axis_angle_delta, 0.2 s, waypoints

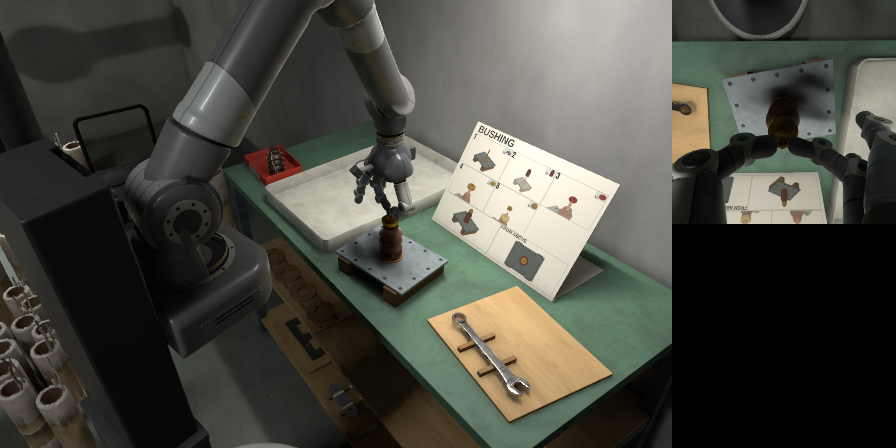R 575 13 187, 0 0 -100, 28 96 0, 11, tips 0 -20 158, 30 95 176, 0 15 160, -30 95 176. Base. Camera -218 -651 885, 56 60 -58, 70 -71 -6

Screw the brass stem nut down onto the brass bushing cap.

position: 0.1 0.0 -0.1; rotation: 0.00 0.00 -1.00 26.0; gripper: 0.0; thumb: 0.0 0.6 -0.3; index: 0.0 0.0 0.0; middle: 0.0 -0.8 -0.3; ring: 0.0 0.0 0.0
base: 0.0 0.0 0.0
